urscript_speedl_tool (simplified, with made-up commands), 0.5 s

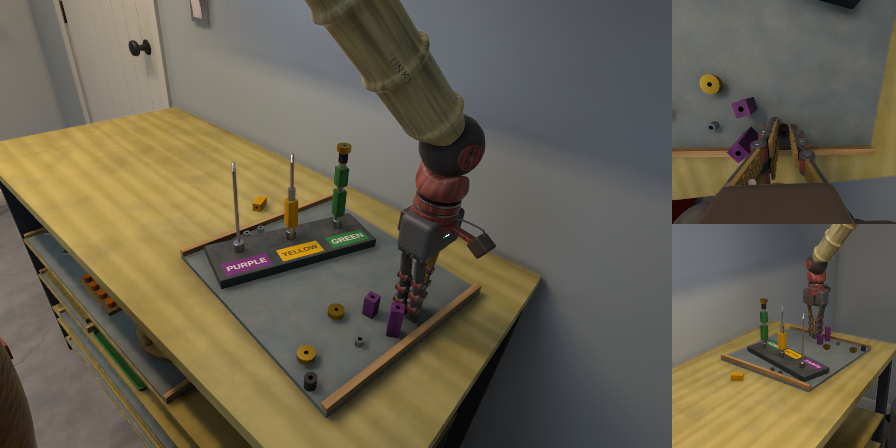R 163 462 486, 0 100 0, 72 0 70, 15. Base. Camera 496, 4 54 84, 100 -8 0

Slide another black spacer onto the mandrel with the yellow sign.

speedl(in_tool([0.098, -0.014, -0.146, -0.01, 0.00, 0.06]), a=5)
rq_move(232)
set_base([0.000, 0.000, 0.000])
